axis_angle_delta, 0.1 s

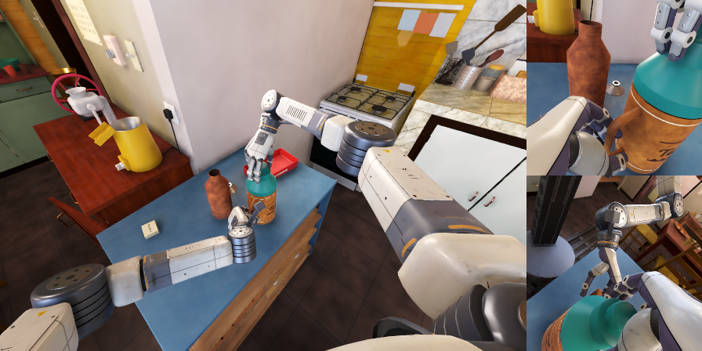R 621 -219 1000, 0 0 -100, -60 80 0, 74, tips 15 2 124, 24 91 125, 6 91 125, -10 40 66, -21 39 60. L 554 -156 862, 34 -62 -71, -88 -48 0, 18, tips 15 -31 124, 21 -63 125, 4 -64 126, -12 -64 122, -28 -66 110. Base. Head -21 43. Camera 127 -31 1470, 68 -26 -68, -36 -93 0

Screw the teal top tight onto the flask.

right position: 0.1 0.0 0.0; rotation: -0.94 -0.03 -0.33 0.3; gripper: 7.4; thumb: 0.0 0.0 0.0; index: 0.0 0.0 0.0; middle: 0.0 0.1 0.0; ring: 0.0 0.0 0.0; little: 0.0 0.0 0.0
left position: 0.0 0.1 0.0; gripper: 1.8; thumb: 0.0 0.0 0.0; index: 0.0 -0.1 0.0; middle: 0.0 0.0 0.0; ring: 0.0 0.0 0.0; little: 0.0 0.0 0.0
base: 0.0 0.0 0.0
head: 0.1 0.0
